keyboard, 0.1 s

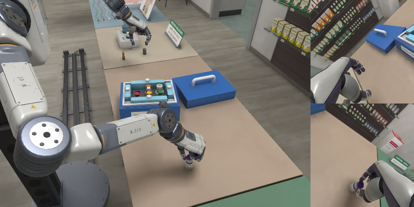R 115 668 522, 1 100 0, 100 -1 8, 9, tips 15 28 124, 15 62 126, 7 44 74, -10 40 66, -21 39 59. L -84 535 1141, 0 100 0, -100 0 -8, 52, tips 15 -13 125, 24 -80 125, 6 -80 125, -10 -40 66, -21 -39 59. Base. Camera 728, -1 64 77, 100 1 0

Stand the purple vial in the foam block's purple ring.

R> x9 thumb 0 -1 0 index -1 2 -1 L> x1
